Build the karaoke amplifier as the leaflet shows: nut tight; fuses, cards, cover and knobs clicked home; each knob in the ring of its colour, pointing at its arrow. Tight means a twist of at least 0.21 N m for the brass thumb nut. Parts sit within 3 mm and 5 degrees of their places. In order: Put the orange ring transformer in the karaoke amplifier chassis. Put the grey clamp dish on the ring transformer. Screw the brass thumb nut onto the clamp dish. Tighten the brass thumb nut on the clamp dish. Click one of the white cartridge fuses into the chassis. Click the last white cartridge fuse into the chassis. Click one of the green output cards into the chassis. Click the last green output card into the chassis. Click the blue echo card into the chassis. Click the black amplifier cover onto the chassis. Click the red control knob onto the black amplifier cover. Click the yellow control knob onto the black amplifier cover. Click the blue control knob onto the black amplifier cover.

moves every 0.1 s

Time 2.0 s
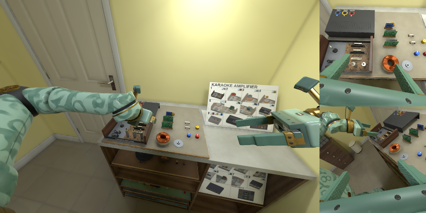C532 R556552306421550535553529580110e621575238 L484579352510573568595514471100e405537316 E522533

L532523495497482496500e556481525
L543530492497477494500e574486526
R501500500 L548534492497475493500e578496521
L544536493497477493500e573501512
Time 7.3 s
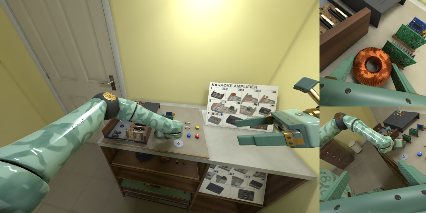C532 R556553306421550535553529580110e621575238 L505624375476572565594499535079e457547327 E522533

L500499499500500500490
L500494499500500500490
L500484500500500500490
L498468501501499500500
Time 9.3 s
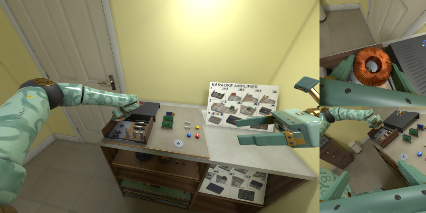C532 R556552306421550535553529580110e621575238 L437605389447572545564499577079e417534322 E522533

hold
hold
L501497499500500501500
L501498498
L501503497500500500500
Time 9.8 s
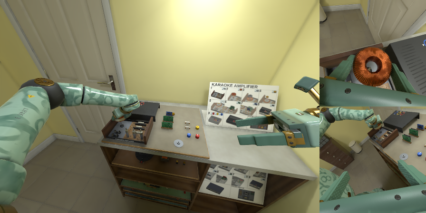C532 R556552306421550535553529580110e621575238 L437605389447572544564500577079e417534322 E522533

L500509497
L500516498
L501520499
L501522499
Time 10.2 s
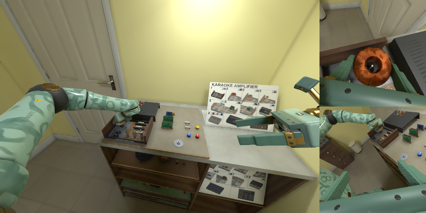C532 R556552306421550535553529580110e621575238 L437614389447572544564499577079e418538323 E522533

L501522498500501500500
L500518498
L500513498
L501505499
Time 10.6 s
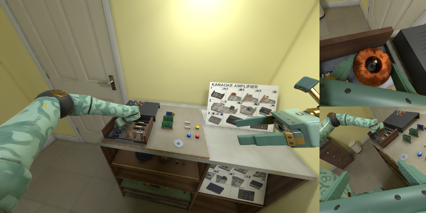C532 R556552306421550535553529580110e621575238 L437621389448573544564500577079e420544323 E522533

hold
hold
hold
L500497499
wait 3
L500499499500500500510
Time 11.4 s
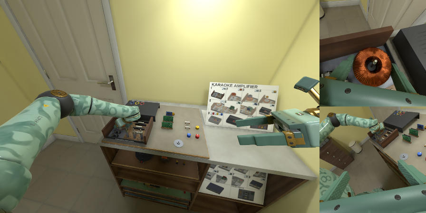C532 R556552306421550535553529580110e621575238 L437622389448573544564499577079e420544323 E522533

L500499499500500500507
hold
hold
L500500500
R504501499500502499500 L500490499
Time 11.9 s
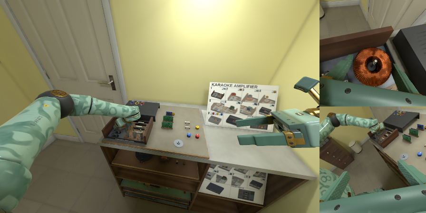C532 R556552306421550535553529580110e621575238 L437622389448573544564499577086e420544324 E522533

R508502498500505498500 L501477499
R512502498501507497500 L507463496500501500500
R514503498501509497500 L516455491501502500500
R518504498500511496500 L531460484501504501500
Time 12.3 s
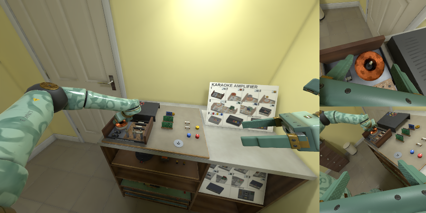C532 R559553305425552541560526576110e623575234 L440611388448573545565499576086e418536322 E522533

R520505498500512495500 L544471478501507501500
R523506498500513495500 L552483475500508501500
R524506497500514495500 L555491474501508501500
R525506497500515494500 L556496473501509501500
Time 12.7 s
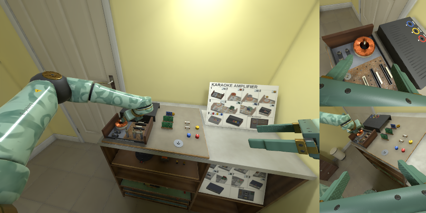C532 R568556305437556554574522563110e627573226 L458600379452572551572499569086e426530324 E522533

R526507497499515494500 L557497473501509501500e541491506
R526506496499515494500 L556498473501508501500e542492504
R526507496499515494500e506494482 L556497473501509501500
R526506496499515494500e506494484 L556498472501509501500
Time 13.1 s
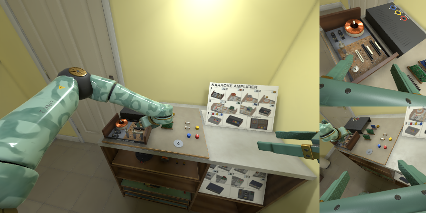C532 R581559304458562566589515543110e630571217 L485599367459569559582499558086e444527327 E522533

R526507496498515494500e505493485 L556498472501509501500
R527506496498515494500 L556497473501509500500
R526507495498515494500 L557498472501509500500e549496490
R525508495498515495500 L556502473501509500500e551496486
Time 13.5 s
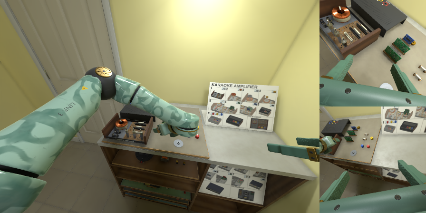C532 R592562302479566572597508522110e632568211 L509598355466568565588499547086e464526324 E522533

R524507495497514495500 L555506475501509501500e547504485
R522507495497512495500 L548520480501508500500e540518487
R519507496498511496500 L538535486500506500500
R515509497498509497500 L523541495500504500500
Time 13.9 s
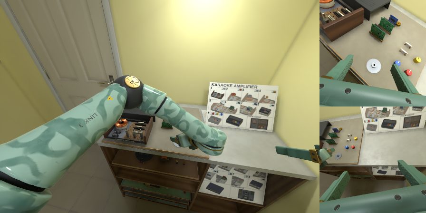C532 R601565300496570572600502503110e633565206 L529606347473567569593500537086e482533318 E522533

R511509498498507498500 L510538501
R505506498499504499500 L501525503
R501502499 L498510502500501499500
hold
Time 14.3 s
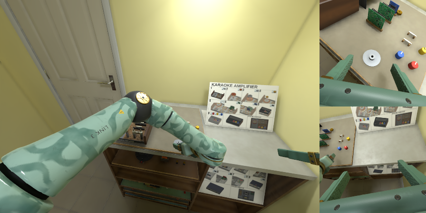C532 R604568299502571571600500497110e633564205 L532617347474567570594500535086e485541317 E522533

hold
L497505506500500500460
L495511513500500500460
L494515517500500500472
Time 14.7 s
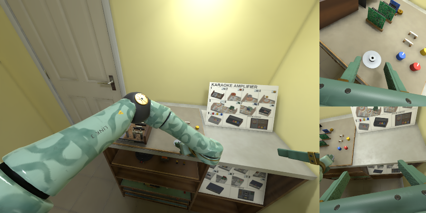C532 R604568300502571571600500497110e633564205 L530619350474567570594500535046e484543318 E522533

L494514517
L494512514
L495509510
L498506505
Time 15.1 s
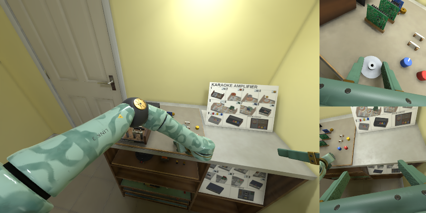C532 R604568300502571571600500497110e633564205 L528625356474567570594500535040e482548319 E522533

hold
L500499500
hold
hold
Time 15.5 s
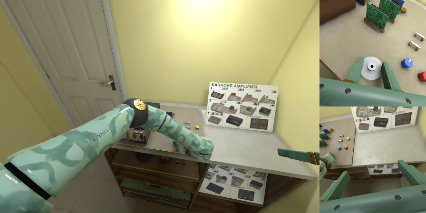C532 R604568300502571571600500497110e633564205 L528625356474567570594499535040e482548319 E522533

hold
L500500500500500500460
hold
hold
hold
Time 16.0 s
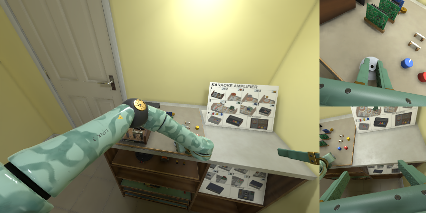C532 R604568300502571571600500497110e633564205 L528625357474567570594499535016e482548319 E522533

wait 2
L499494499
L499483499
L497469501
L492458503500499500500
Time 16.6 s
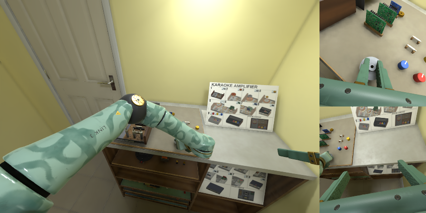C532 R604568300502571571600500497110e633564205 L528619356475567570594499535016e480543320 E522533

L480455508500497500500
L464459513500496501500
L451470518500495501500
L443484521500493500500
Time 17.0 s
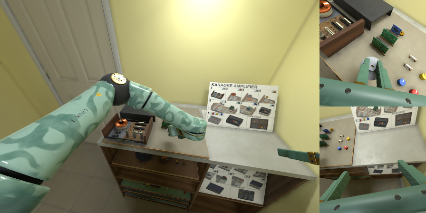C532 R604568300502571571600500497110e633564205 L515602361472567569592500539016e467530324 E522533

L439493522500492500500
L438498522500493500500
L440499522501493500500
L439500522501493501500
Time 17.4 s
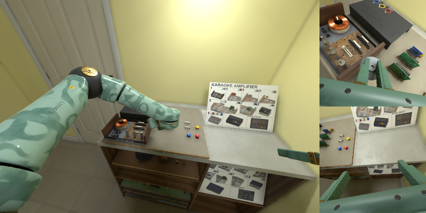C532 R604568300502571571600500497110e633564205 L489601371465567565588499548016e447527326 E522533

L440499522500493501500
L440499522500493500500
L439499521500493500500
L439500521500494500500
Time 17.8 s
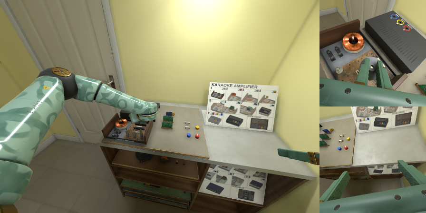C532 R604568300502571571600500497110e633564205 L467601379459567562583499556016e428528325 E522533

L442502521500494500500
L446505520500494500500e471506491
L456509516500495501500e481508494
L469513511501497501500e489509497
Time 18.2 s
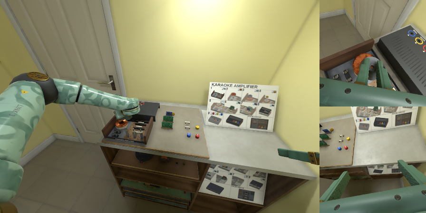C532 R604568300502571571600500497110e633564205 L443602388454567558578499563016e415530321 E522533

L484513505501498500500
L494507501
hold
hold
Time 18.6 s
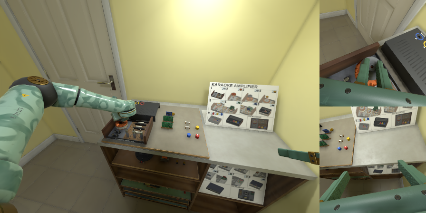C532 R604568300502571571600500497110e633564205 L437606390452567557576499565016e414532321 E522533

hold
R500500499 L500501500
L500503500
L500504499
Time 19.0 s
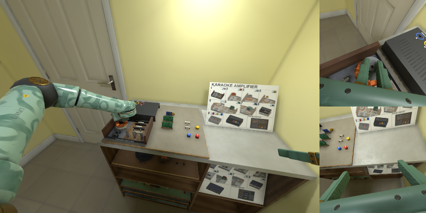C532 R604568299502571571600500497110e633564204 L437607390452567557576499565016e414533321 E522533

L500504499
L500505499
L500505500
L500505500
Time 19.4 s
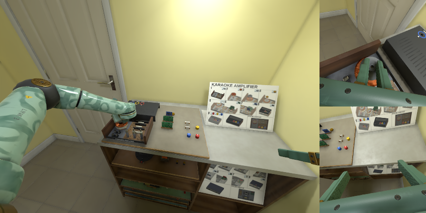C532 R604568299502571571600500497110e633564204 L437610390452567557576499565016e415534321 E522533

L500504500
L500504499
L500504499
L500505499
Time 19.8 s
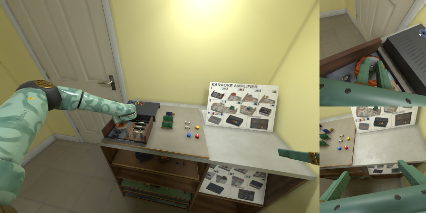C532 R604568299502571571600500497110e633564205 L437612390452567557576499565016e415535321 E522533

L500505500
L500505500
L500504500
L500504499
